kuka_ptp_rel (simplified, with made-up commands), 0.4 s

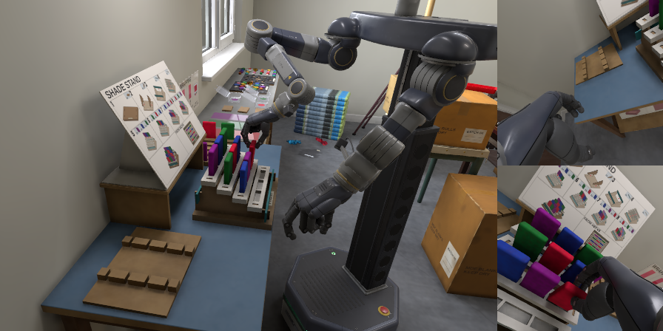R joints 20 97 -115 115 50 -94 133, 446 -122 188, 13 -7 -99, 84 -52 14, 12, tips 15 33 124, 24 59 125, 6 60 125, -10 43 56, -22 41 51. L joints -6 36 44 100 4 -101 -48, 503 329 182, 0 0 -100, -98 21 0, 58, tips 15 -10 124, 24 -84 126, 7 -83 126, -10 -40 66, -21 -39 60. Torso joints 622. Base. Camera 860 795 644, -35 -81 -47, -92 38 5

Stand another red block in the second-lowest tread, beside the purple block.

R: PTP_REL {A1 -0.12, A2 -1.26, A3 -1.11, A4 -0.67, A5 -1.26, A6 0.54, A7 0.40}
R: GRIP(0.0)
L: GRIP(58.2)
